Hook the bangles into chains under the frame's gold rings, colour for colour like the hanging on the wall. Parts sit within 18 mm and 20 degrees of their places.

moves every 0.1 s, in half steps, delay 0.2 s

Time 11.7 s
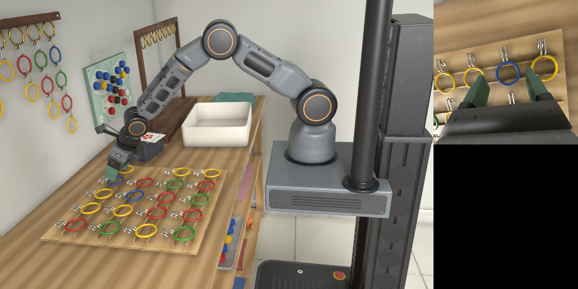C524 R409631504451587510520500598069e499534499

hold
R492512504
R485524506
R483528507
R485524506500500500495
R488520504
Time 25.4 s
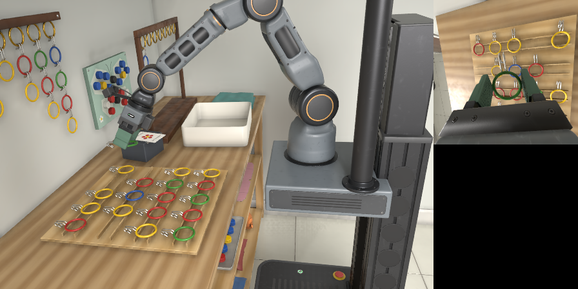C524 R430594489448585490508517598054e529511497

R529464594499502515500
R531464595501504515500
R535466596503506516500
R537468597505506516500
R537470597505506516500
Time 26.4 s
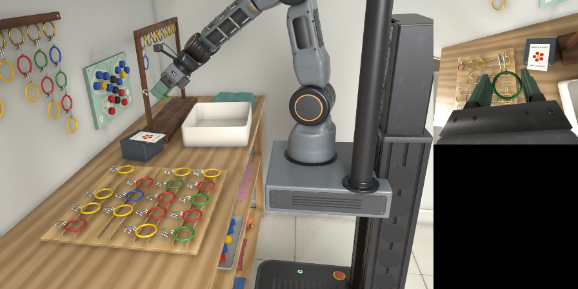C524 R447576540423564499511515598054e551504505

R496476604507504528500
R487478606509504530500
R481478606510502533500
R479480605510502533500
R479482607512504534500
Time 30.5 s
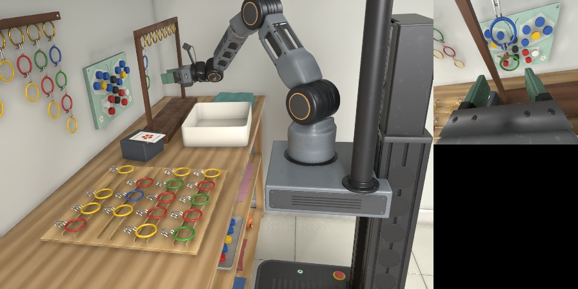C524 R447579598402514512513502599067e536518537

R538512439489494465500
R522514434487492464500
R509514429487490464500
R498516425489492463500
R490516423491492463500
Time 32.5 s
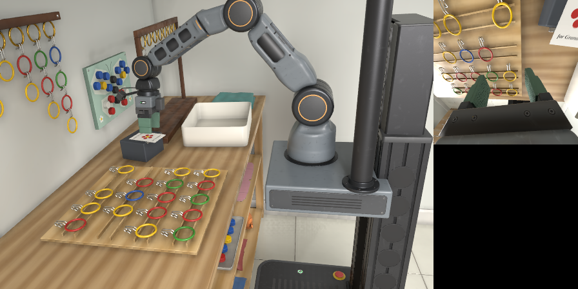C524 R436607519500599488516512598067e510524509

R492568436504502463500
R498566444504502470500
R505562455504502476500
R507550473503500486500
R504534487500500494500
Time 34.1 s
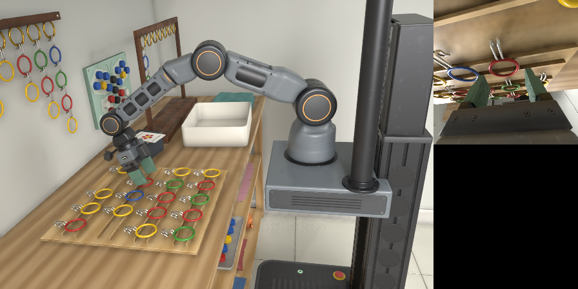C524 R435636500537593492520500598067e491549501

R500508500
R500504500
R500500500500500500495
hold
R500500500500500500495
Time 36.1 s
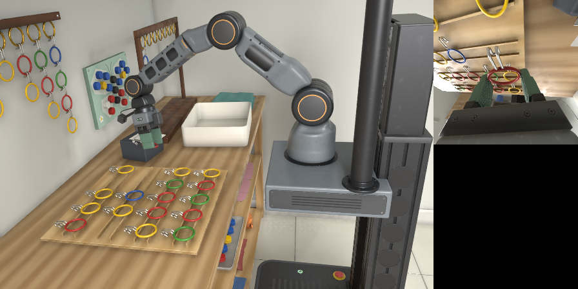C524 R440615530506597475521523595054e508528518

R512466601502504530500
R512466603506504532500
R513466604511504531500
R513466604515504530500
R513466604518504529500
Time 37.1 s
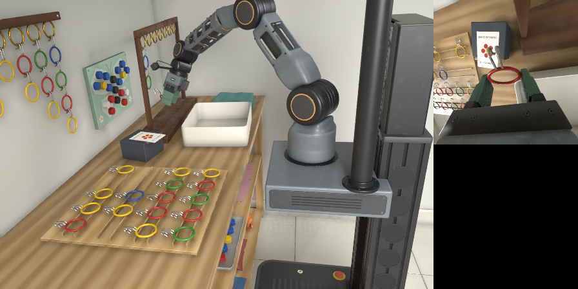C524 R446596587452588497516512598054e527521534

R461480565520498515500
R460488537514498509500
R467496516
hold
R494500498
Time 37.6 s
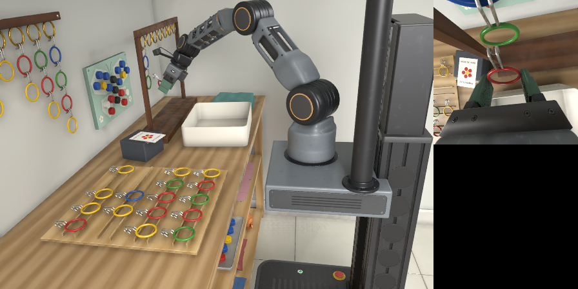C524 R439592602442581509514500599054e523527540

hold
hold
hold
R490518503
R483534507
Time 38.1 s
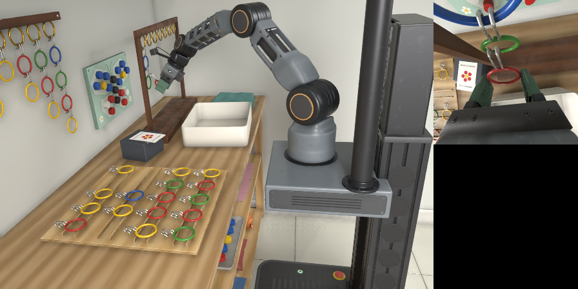C524 R437592602442581509514500599054e523527540

R478538507
R480532504
R485528501
R491524501
R500518500
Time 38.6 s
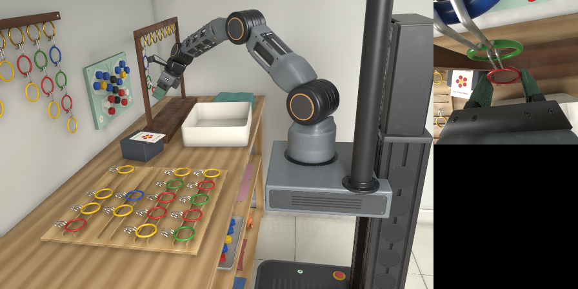C524 R432601604442581508514500599054e518533543

R504518499500500500513
R504514499
R504508499
hold
hold
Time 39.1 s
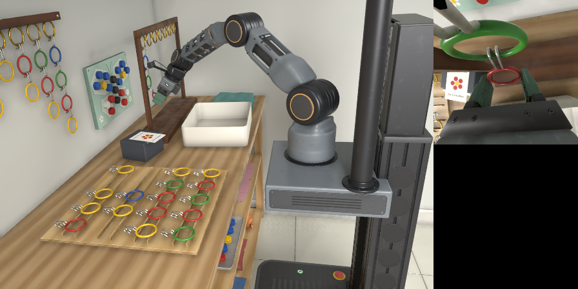C524 R433605604442581508514500599059e518534543

hold
R500500500
hold
hold
hold
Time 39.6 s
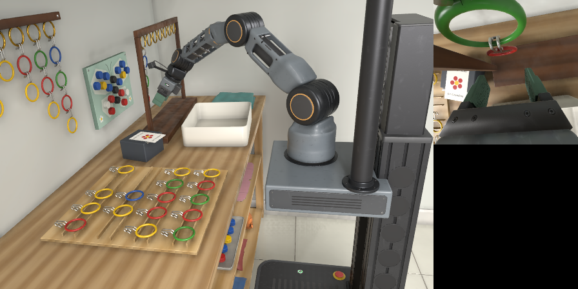C524 R433605604442581508514500599067e518534543

R525502496498502499500
R548502484494504498500
R561502457484506492500
R557506426475506485500
R538510401472504482500
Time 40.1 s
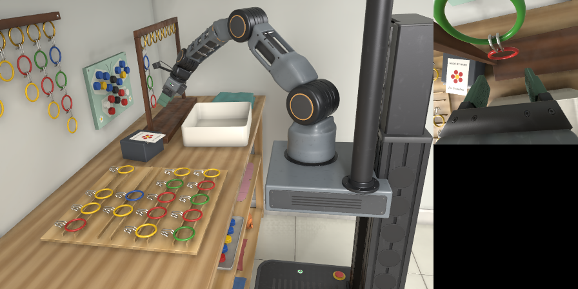C524 R441605599444583505517505598067e523528541

R517512388472500482500
R506514382472498482500
R502512380471498480500
R500510382474496478500
R498512381476496477500
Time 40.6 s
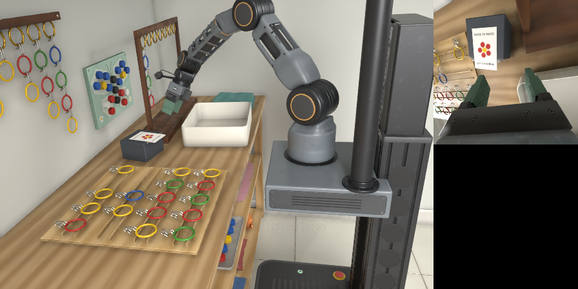C524 R447608570459590484521527594067e524521531

R498512381477496475500
R497512383479496474500
R497510385482494473500
R499510384485494470500
R499510384488494468500
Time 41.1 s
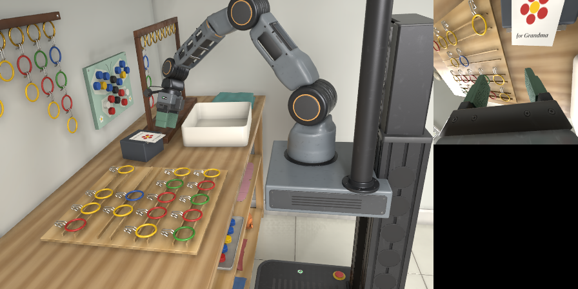C524 R447611535484592464526539588067e519520522

R499510386489492469500
R500510388493492470500
R500512388497492472500
R499510390501492473500
R499510390503492472500
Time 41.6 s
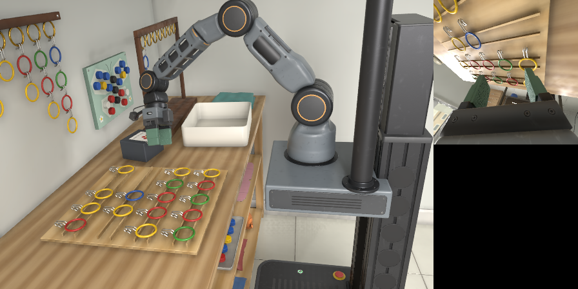C524 R446614507510590459531537588067e511523511

R499510392506490475500
R497510391508490477500
R499510392511490480500
R499512392512490483500
R496514393513490486500
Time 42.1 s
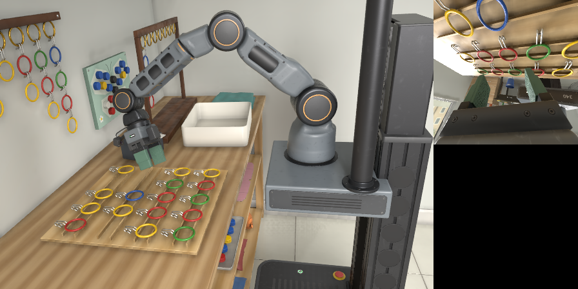C524 R446617477535588468530522593067e502531496

R496516393513490487500
R498522394513490492500
R500526399513492494500
R502534414512494496500
R502538433510494495500
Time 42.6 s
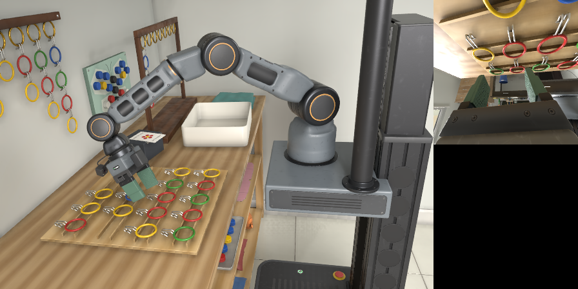C524 R446622448546587484523506597067e496544479

R503536459506496496500
R505530480
R504516495500500500500
hold
hold
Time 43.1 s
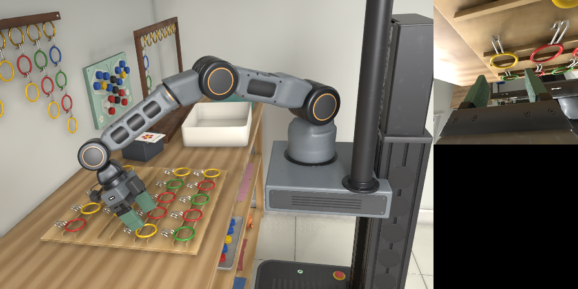C524 R447630437549587490520500598067e494554472

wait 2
R503514499
R507528498
R509532499
R508528501500500500495
R506522500
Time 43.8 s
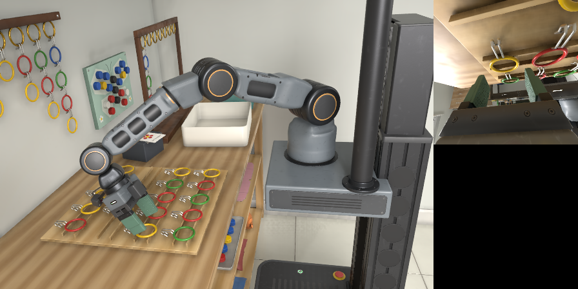C524 R447634437549586490520500598067e494555471

R504516499
R503508499500500500495
R500504500
R500502500500500500495
hold
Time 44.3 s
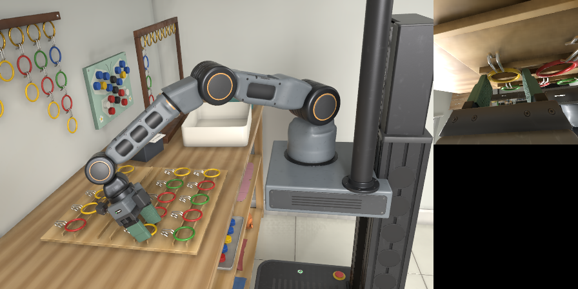C524 R449639437549586490520500598057e493556471

R500500500500500500495
hold
R499496502
R501476503499500502500
R501452509499500504500
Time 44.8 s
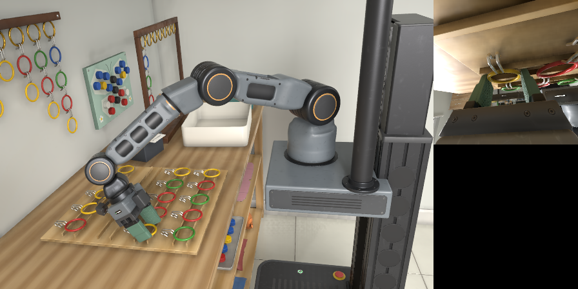C524 R449639437549586490520500598054e493556471

R501440534494500506500
R501440566490502505500
R503452592490506505500
R503468602490508505500
R502478606489508507500
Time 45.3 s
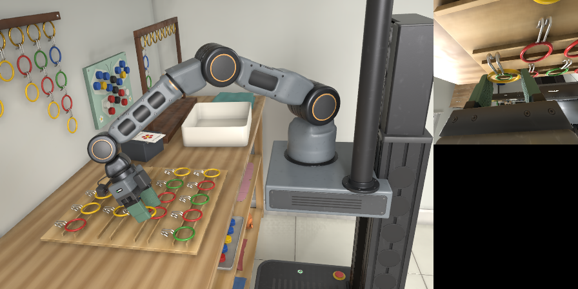C524 R449625450544588483522508597054e498541480

R501482608490508509500
R503484609490508511500
R501486608491510514500
R501488610492508516500
R501488610494508519500
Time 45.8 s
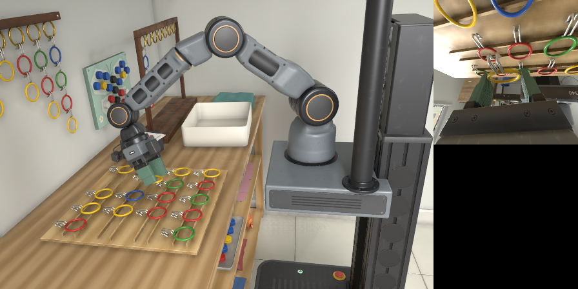C524 R450620480534589470529520594054e504529497

R501488610495508521500
R499486609499506523500
R498486611501506523500
R498488611502506526500
R500488612506506527500
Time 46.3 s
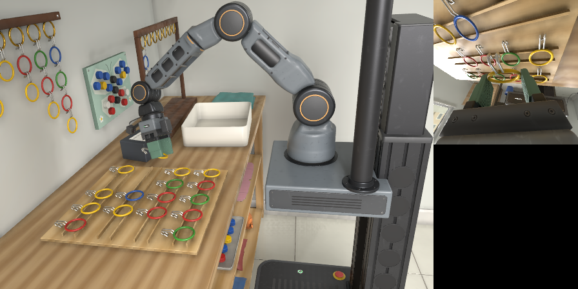C524 R450616510513593465530531591054e512523511

R498486611508504526500
R498486611511504525500
R498488613513504525500
R499486614515502524500
R499486616518502523500
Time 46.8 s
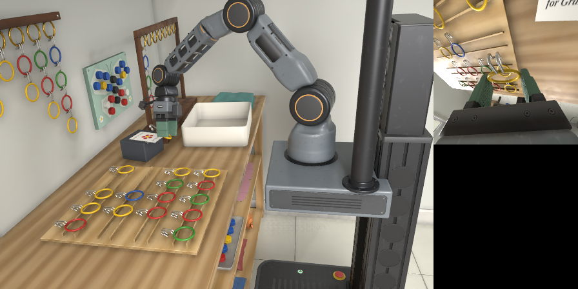C524 R449613538490595470526532591054e519520522

R497488615518502523500
R497488615520500522500
R494488616523500520500
R492490616523500518500
R484494615524500517500
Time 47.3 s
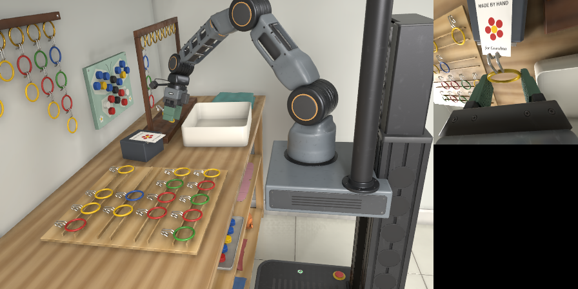C524 R449610570470594486521521596054e523522532

R477498611524498517500
R466506594523496514500
R457514572520494511500
R458516543513494506500
R468512519505498504500
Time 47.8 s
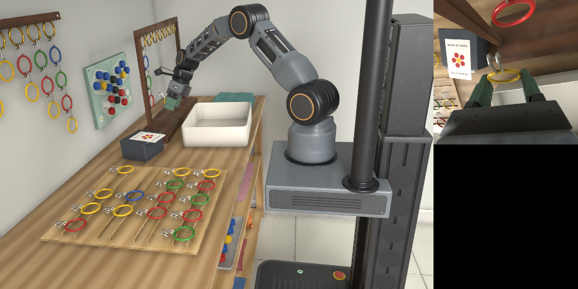C524 R443609598456590504516504599054e520532542

R482506504
R492502499502500501500
R499502497
hold
hold
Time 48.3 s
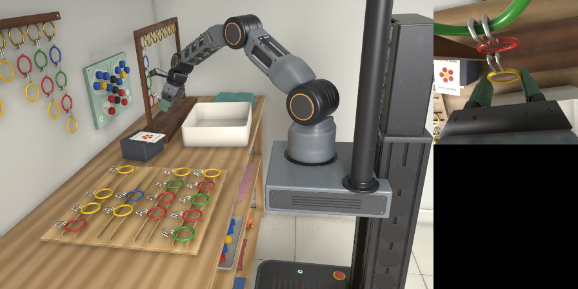C524 R438612603454588507515500599054e517536544

hold
R490516503
R482532504
R477538505
R478532503
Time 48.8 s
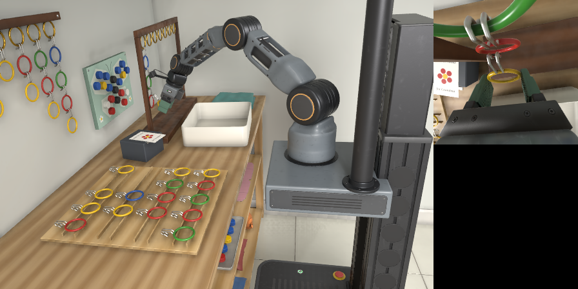C524 R436615603454589507514500599054e515539545

R484528503
R491524501
R500518500
R504516499500500500513
R506514500
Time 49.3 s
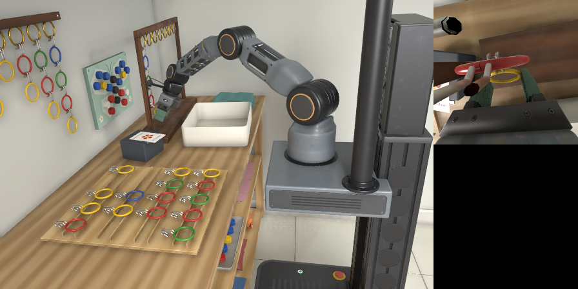C524 R432622604454588507514500599054e512545547

R504508499
hold
R500500500
hold
hold
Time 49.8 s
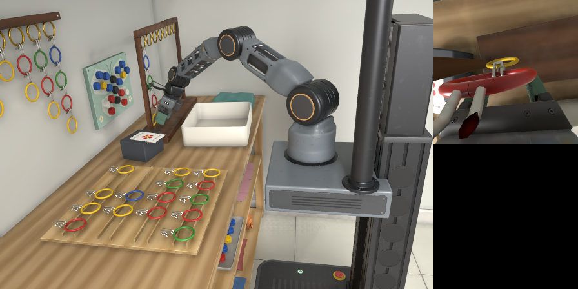C524 R433624604454588507514500599067e512545547

hold
hold
hold
R522488497498502499500
R544476489496504499500
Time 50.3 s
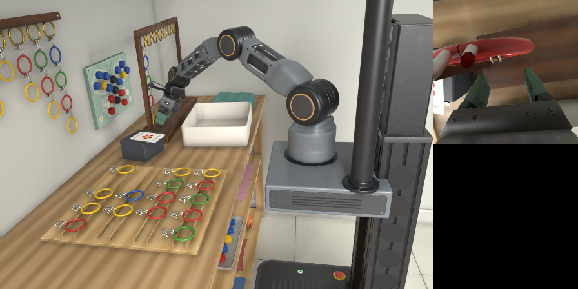C524 R433624604454588507514500599067e512545547

R561462470496510494500
R567458447494518487500
R559464421491518484500
R544474401491514482500
R530484392494512481500
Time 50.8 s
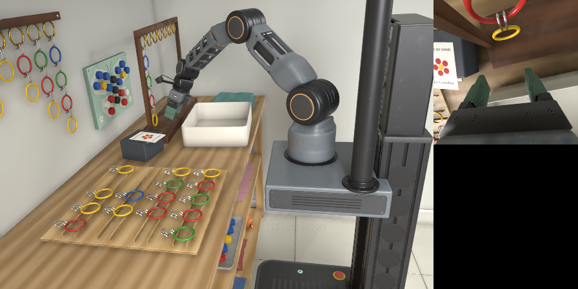C524 R448615593461592507526503597067e521528538

R525490388495512484500
R525494388497510484500
R523494388499510485500
R521496389501508485500
R519498388504506489500
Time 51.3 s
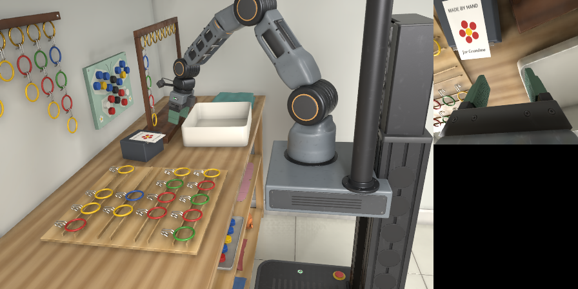C524 R456612563476597508537501593067e526516522

R519498388505504491500
R519498388506504494500
R518500390508502496500
R518502390510500497500
R518502392508498501500
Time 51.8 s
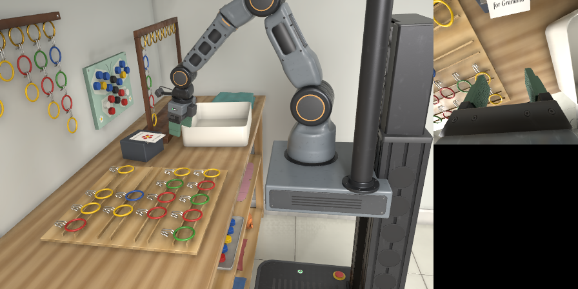C524 R461612533483597515541493591067e532510507

R518502392508496503500
R518504392507494504500
R516506389508492507500
R514508389505490510500
R514510389502490511500
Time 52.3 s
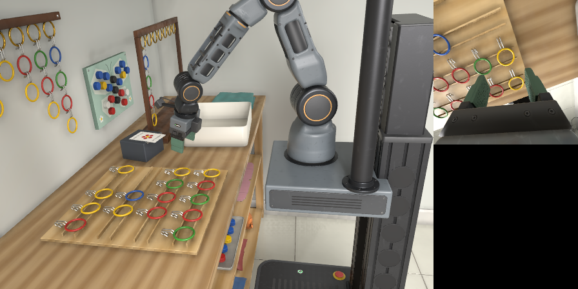C524 R466613500478594524537485592067e538507497

R514510391502490511500
R514512389500488513500
R514514389497488514500
R514514389496488513500
R513516388494488513500
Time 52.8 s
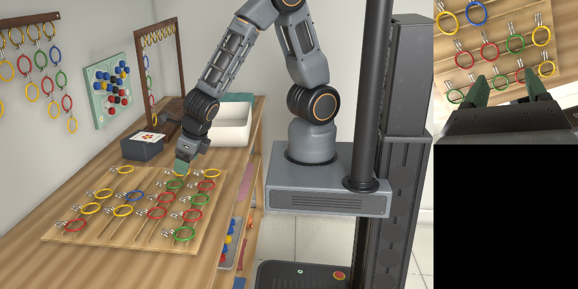C524 R469615473465591523530488595067e539508487

R510520389494488513500
R508526389492490512500
R505532392490490509500
R501540410492494506500
R496544431494498504500
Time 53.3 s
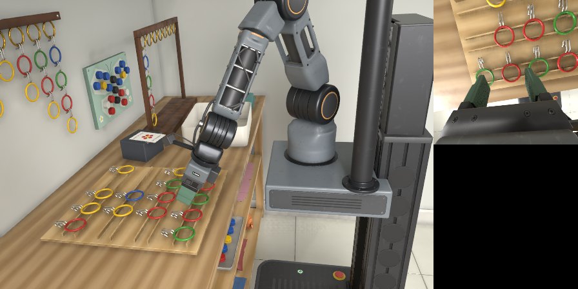C524 R472621443453587513521497598067e535513473

R491538457
R490530480
R493516496
hold
hold
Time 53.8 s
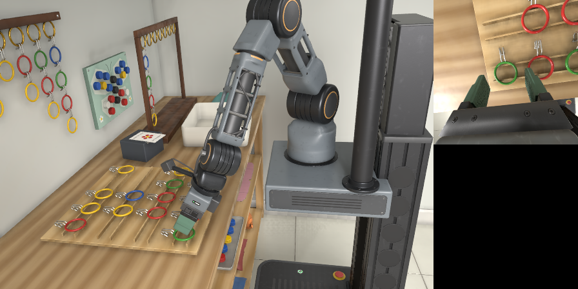C524 R471630432451586511521500598067e530519464

R500500500
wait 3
R493512502
R485526501
R483532501
R485528501498500499495
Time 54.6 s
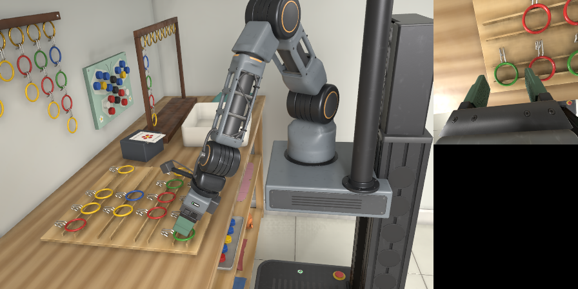C524 R470632432451586510520500598067e528521463

R489520502
R493514502
R496508501500500500495
R498504499500500500495
R498500499500500500495
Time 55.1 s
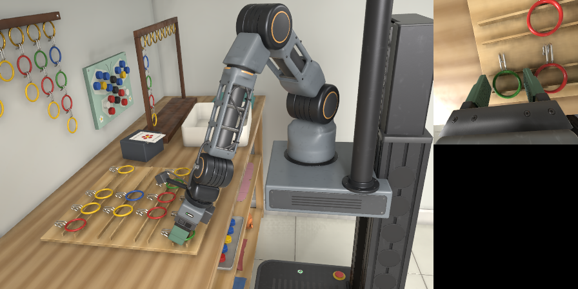C524 R466638433451587510520500598060e524525461

R500500500500500500495
R500500500500500500495
hold
R500496500500500500495
R499476502
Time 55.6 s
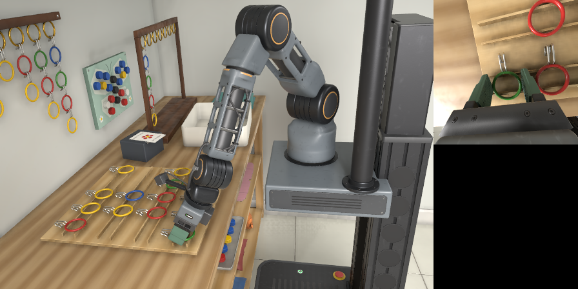C524 R466639432451587510520500598055e524525461

R499452504
R494426517498498499500
R491412533
R492410550497496497500
R491414563495494496500
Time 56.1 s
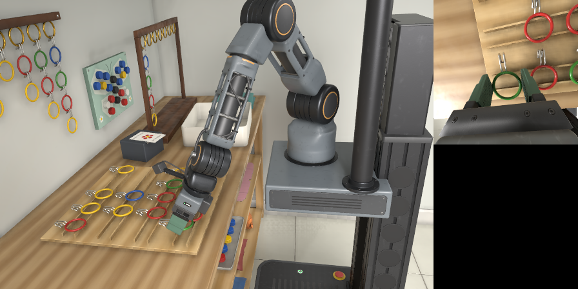C524 R465626435451587509519501598054e530516470

R490420575492494497500
R489428581492496497500
R488436585494496500500
R489440589495496503500
R489446594494498504500
